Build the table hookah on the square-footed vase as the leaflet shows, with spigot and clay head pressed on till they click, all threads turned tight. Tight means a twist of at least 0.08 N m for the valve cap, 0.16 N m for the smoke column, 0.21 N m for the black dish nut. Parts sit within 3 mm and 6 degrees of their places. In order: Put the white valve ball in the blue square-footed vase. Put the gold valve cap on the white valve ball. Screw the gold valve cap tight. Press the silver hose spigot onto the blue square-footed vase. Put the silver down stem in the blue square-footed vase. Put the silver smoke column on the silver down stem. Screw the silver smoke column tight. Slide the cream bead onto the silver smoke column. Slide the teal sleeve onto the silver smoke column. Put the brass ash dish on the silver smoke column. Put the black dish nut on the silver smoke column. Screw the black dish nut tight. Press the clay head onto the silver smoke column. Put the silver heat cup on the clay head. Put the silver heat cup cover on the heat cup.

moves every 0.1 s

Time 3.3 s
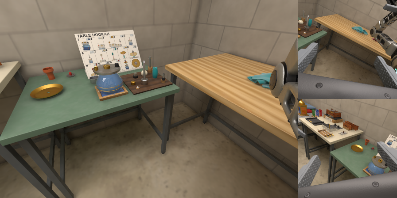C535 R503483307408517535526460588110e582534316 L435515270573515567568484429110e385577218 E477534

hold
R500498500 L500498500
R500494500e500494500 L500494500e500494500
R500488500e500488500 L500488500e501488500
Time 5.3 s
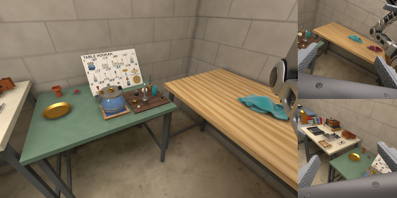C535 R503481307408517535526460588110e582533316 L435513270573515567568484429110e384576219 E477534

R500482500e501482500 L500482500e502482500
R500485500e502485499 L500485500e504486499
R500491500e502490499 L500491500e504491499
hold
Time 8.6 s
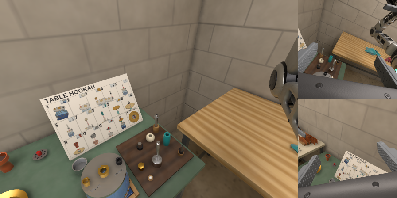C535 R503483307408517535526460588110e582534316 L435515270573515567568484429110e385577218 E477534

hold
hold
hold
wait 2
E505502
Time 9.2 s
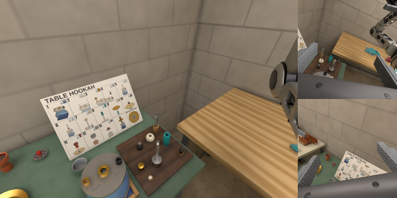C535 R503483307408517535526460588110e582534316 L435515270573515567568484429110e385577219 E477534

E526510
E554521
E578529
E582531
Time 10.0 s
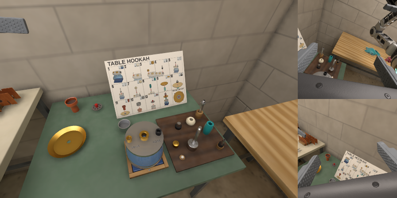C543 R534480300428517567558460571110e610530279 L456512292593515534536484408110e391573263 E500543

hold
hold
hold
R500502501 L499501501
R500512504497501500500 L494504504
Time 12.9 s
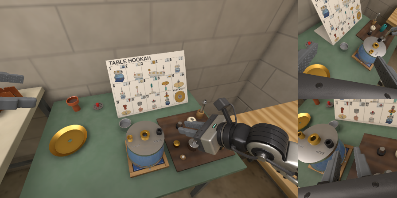C543 R527595315442557558570500571026e611578236 L427549310558557558570500429110e387580241 E500543

hold
hold
hold
R503510496
R508520492
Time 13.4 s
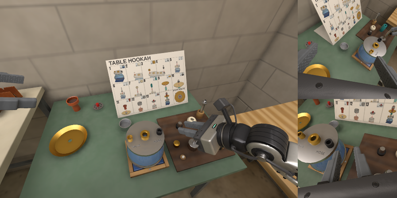C543 R527596315442558558570500571026e611578235 L427550310558557558570500429110e387580241 E500543

R514529487499500499500
R518534484498499499500
R519538482498499499500
R518539482499499498500
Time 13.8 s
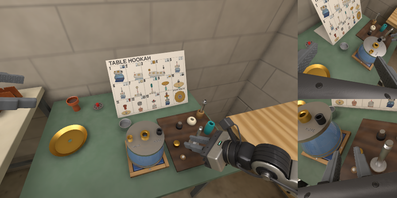C543 R533608309442559556570501572026e616572225 L427550310558557558570500429110e387580241 E500543

R513537486499500498500
R507534492499500499500
R503528497
R501521499499500499500
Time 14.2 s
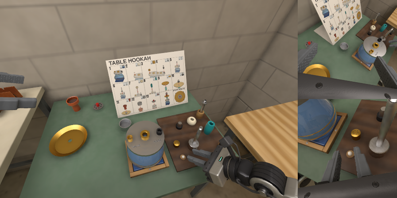C543 R538625304443561555570500572026e615572222 L427550310558557558570500429110e387580241 E500543

R500511499
hold
R501501500
hold
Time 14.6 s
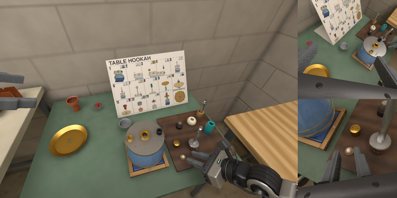C543 R538627304443562555570500572026e614573222 L427550310558557558570500429110e387580241 E500543

R499501501500500500492
R495508505
R490515509
R488517510500499500500
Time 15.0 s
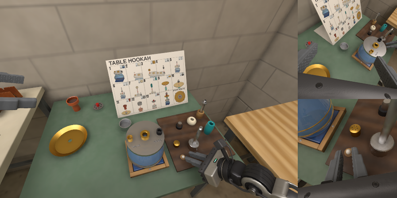C543 R536631306443562555570500572018e612577223 L427550310558557558570500429110e387580241 E500543

R490515509
R493512507
R495508504
R497504502
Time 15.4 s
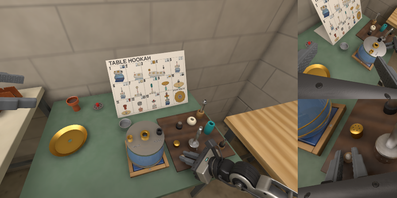C543 R532636309443562554569500572018e608582226 L427550310558557558570500429110e387580241 E500543

hold
hold
R500500500500500500482
hold
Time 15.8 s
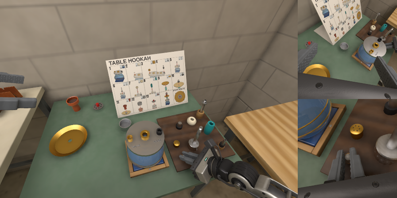C543 R532636309443562554569500572011e607582226 L427550310558557558570500429110e387580241 E500543

hold
hold
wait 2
R500490500e504496502
R499478500e506494501
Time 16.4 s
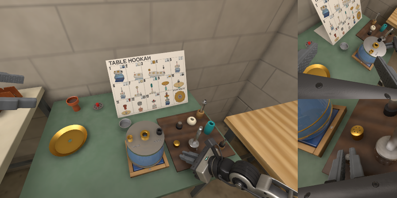C543 R532633309443562554569500572010e608581226 L427550310558557558570500429110e387580241 E500543

R496467501e506494501
R492461502
R487456503
R481455503
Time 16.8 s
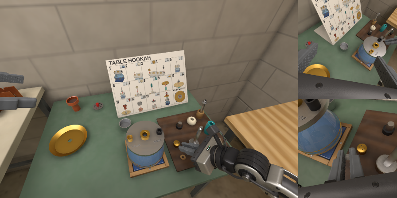C543 R528616310443562554569500572010e609580227 L427549310558557558570500429110e387580241 E500543

R474457503500499500500
R469460503500498500500
R463466503500496501500
R459471502500495501500
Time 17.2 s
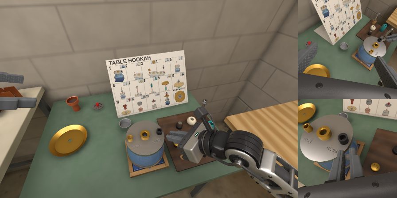C543 R514600311441561552566500575010e601588237 L427549310558557558570500429110e387580241 E500543

R455477502500495500500
R452483501500495500500
R453491501500495500500
R455497500500495500500
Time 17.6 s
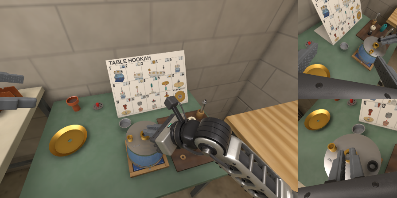C543 R494594312437562548561500580010e583596251 L427550310558557558570500429110e387580241 E500543

R461502498500495500500
R468507498500495500500
R477509498500495500500
R485510498500495501500
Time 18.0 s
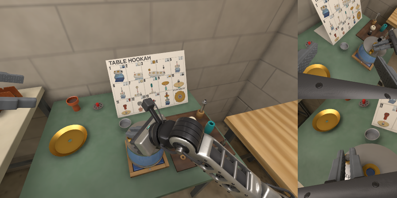C543 R481597311434562543554500584010e573598256 L427550310558557558570500429110e387580241 E500543

R493506498
hold
hold
hold
R500504500
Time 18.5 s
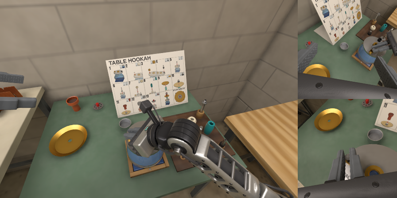C543 R480598311433561542553500585010e572598256 L427549310558557558570500429110e387580241 E500543

R500507500
hold
hold
hold
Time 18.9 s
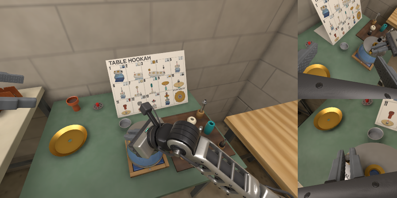C543 R480600311433561542553500585010e573598255 L427550310558557558570500429110e387580241 E500543

R500500500500500499510
R500500500500500499504
R500500500500500500500
hold
